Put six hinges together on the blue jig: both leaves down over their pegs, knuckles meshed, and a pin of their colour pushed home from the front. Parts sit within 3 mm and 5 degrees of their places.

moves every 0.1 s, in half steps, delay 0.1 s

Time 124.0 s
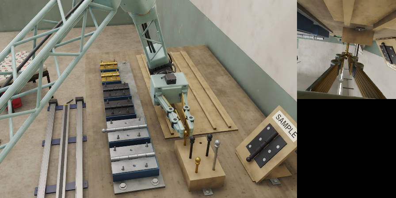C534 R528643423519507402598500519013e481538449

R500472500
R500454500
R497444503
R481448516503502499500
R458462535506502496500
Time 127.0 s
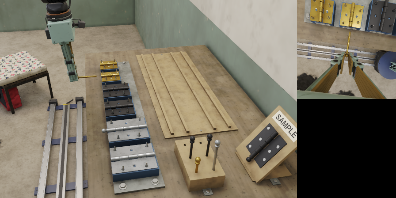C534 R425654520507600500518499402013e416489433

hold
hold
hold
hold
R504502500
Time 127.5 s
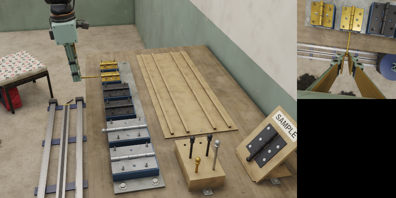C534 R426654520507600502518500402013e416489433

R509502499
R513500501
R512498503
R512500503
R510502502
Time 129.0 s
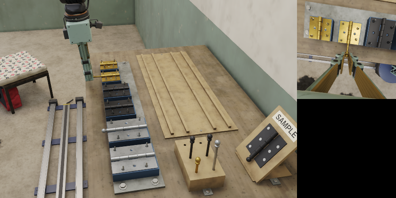C534 R440654523506600501518500402013e424491434

R534498507
R522498504
R510500502
R504500501
hold
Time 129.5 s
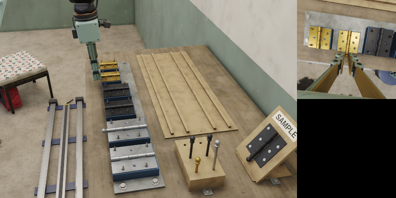C534 R447654524507600501518500402013e428492435

hold
R500500500
hold
hold
hold
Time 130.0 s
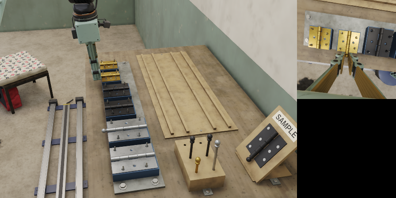C534 R447654524507600502518500402013e428492434

R500500500
hold
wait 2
R500500500500500500517
hold
hold
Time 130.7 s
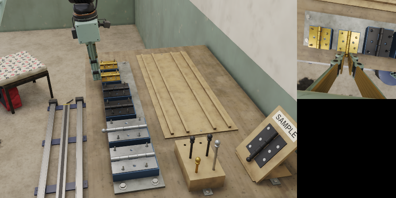C534 R447654524507600501518500402013e428492434

hold
hold
hold
R500496500
R497486501
R495468496498500499500
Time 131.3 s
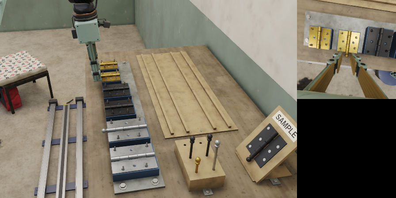C534 R447654524507600501518500402030e428492434

R497444481496496500500
R506426464489490500500
R530430435477480499500
R553450416462470498500
R571476403452462501500
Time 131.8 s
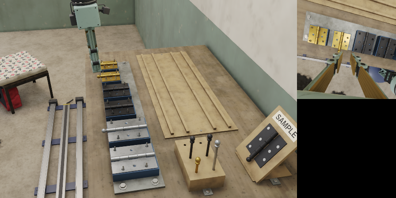C534 R452637511509599489532486406030e429485426

R578490400447458503500
R583498399444458506500
R583502399443460508500
R582502401442462511500
R583502399441464513500
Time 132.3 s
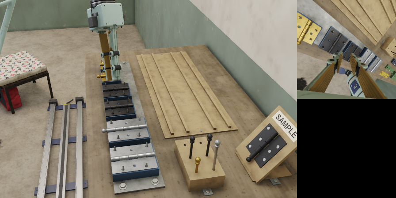C534 R470636488513588455562457434030e436491432

R584502402441466518500
R582502401443466520500
R582502401442468522500
R582500401441472524500
R584500402440476528500
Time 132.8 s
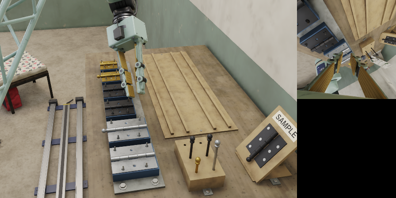C534 R491635462516562423585452479030e449505441

R582500401441478530500
R582500401440480532500
R582500401442484533500
R582504401442488533500
R579504402446490533500
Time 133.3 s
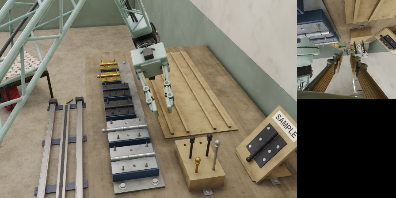C534 R513635436517524404597479512030e466522447

R571506412458494524500
R559508422470496516500
R542510443
R524508466492496503500
R510504485
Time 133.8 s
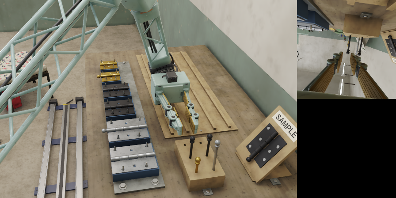C534 R528636417517500402598499517030e483535447

R501504496500498500500
hold
hold
R501500496
R504500484
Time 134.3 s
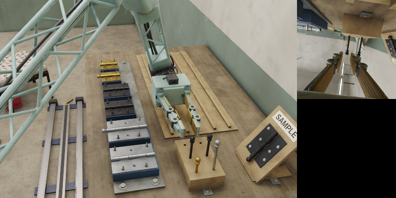C534 R529637416518500402598500518030e484535447

R507502472
R507502471
R505500476500500500470
R503500486
hold
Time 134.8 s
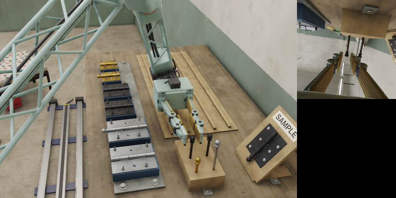C534 R530637409519500402598500519027e486533444

R500500500
hold
hold
R500498500
R500486500
R500472500
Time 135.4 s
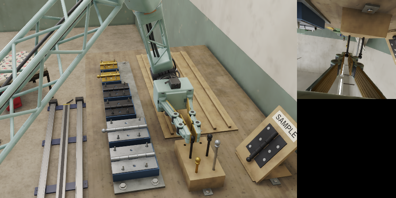C534 R530637409519500402598500519013e486533444

R500454500
R495444502
R474448511503500497500
R447464524509502493500
R421486537522502483500
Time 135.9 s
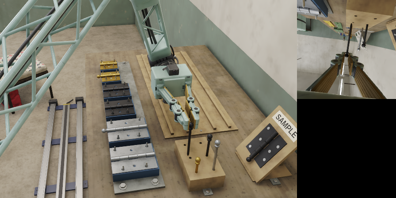C534 R527625411519503402598498519013e482523440

R401506545538506474500
R394518546549510468500
R396522545556514466500
R396522545558520467500
R396522545559524470500
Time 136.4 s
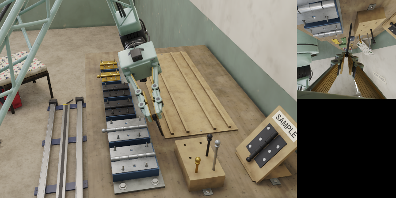C534 R498628423520536409593463505013e456502436

R400524546559528472500
R397524548560530474500
R397522548558532478500
R398522546557536480500
R400522546556540483500
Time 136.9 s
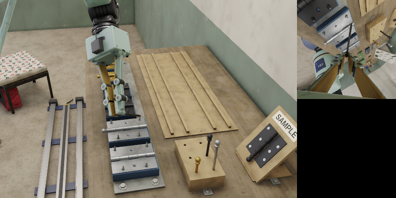C534 R474633434516569429579448467013e442485424

R397522548557540486500
R397522548556542490500
R397522548555544492500
R399522548555546496500
R397522548554546500500
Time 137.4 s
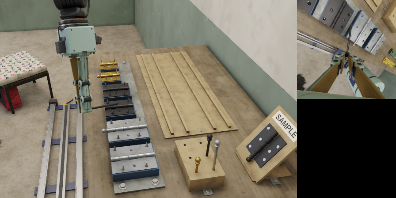C534 R447640446509593463551464422013e428470407

R402530552552546505500
R413540556546542508500
R452552552533530509500
R490556541520518508500
R519542527510508506500
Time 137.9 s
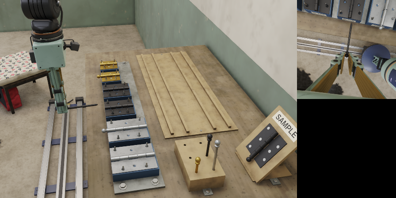C534 R427650459502600497521497402013e419464399

R525518514
R517502505
hold
hold
hold
